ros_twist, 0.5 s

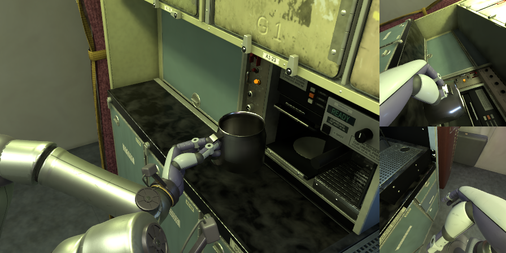R 340 -248 53, 45 29 -84, -5 -94 -35, 106, tips 16 -12 136, 28 115 137, 6 116 138, -18 116 134. L 579 50 129, 93 -26 27, -31 -94 16, 0, tips 17 -48 135, 23 -56 138, 6 -52 135, -12 -52 132. Camera 133 -429 586, 52 67 -53, 79 -61 2

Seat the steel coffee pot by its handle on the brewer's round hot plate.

right_twist: {linear: {x: 0.000, y: 0.000, z: 0.000}, angular: {x: 0.00, y: 0.00, z: 0.00}}
right_gripper: {position: 0.106}
right_thumb: {thumb_x: 0.000, thumb_y: 0.000, thumb_z: 0.000}
right_index: {index_x: 0.000, index_y: 0.000, index_z: 0.000}
right_middle: {middle_x: 0.000, middle_y: 0.000, middle_z: 0.000}
right_ring: {ring_x: 0.000, ring_y: 0.000, ring_z: 0.000}
left_twist: {linear: {x: 0.024, y: -0.099, z: 0.005}, angular: {x: 0.12, y: 0.00, z: -0.06}}
left_gripper: {position: 0.000}
left_thumb: {thumb_x: 0.000, thumb_y: 0.000, thumb_z: 0.000}
left_index: {index_x: 0.000, index_y: 0.000, index_z: 0.000}
left_middle: {middle_x: 0.000, middle_y: 0.000, middle_z: 0.000}
left_ring: {ring_x: 0.000, ring_y: -0.002, ring_z: 0.001}
